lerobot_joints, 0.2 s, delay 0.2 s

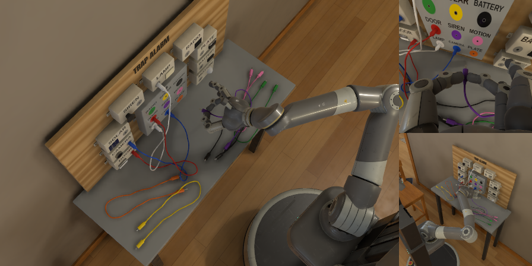R joints 69 69 109 128 92 -65 -18, 645 87 160, 77 26 -58, 36 -93 6, 5, tips 0 -15 159, 30 95 176, 0 13 161, -30 95 176. Torso joints 497. Base. Camera 234 574 1490, 26 -28 -92, -70 -71 3
{"j1.pos": 68.8, "j2.pos": 69.5, "j3.pos": 109.3, "j4.pos": 128.3, "j5.pos": 91.5, "j6.pos": -65.3, "j7.pos": -17.6, "grip.pos": 4, "thumb_x.pos": 0.0, "thumb_y.pos": -15.5, "thumb_z.pos": 158.7, "index_x.pos": 30.3, "index_y.pos": 94.6, "index_z.pos": 175.9, "middle_x.pos": 0.0, "middle_y.pos": 13.2, "middle_z.pos": 160.7, "ring_x.pos": -30.3, "ring_y.pos": 95.0, "ring_z.pos": 176.5, "t1.pos": 497.3, "forward.pos": 0.0, "left.pos": 0.0, "turn_left.pos": 0.0}

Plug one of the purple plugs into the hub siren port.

{"j1.pos": 50.8, "j2.pos": 58.5, "j3.pos": 99.2, "j4.pos": 117.9, "j5.pos": 88.4, "j6.pos": -73.4, "j7.pos": 8.9, "grip.pos": 0, "thumb_x.pos": 0.0, "thumb_y.pos": 3.5, "thumb_z.pos": 145.7, "index_x.pos": 30.3, "index_y.pos": 94.7, "index_z.pos": 175.8, "middle_x.pos": 0.0, "middle_y.pos": -15.9, "middle_z.pos": 139.7, "ring_x.pos": -30.3, "ring_y.pos": 94.5, "ring_z.pos": 176.7, "t1.pos": 496.0, "forward.pos": 0.0, "left.pos": 0.0, "turn_left.pos": 0.0}
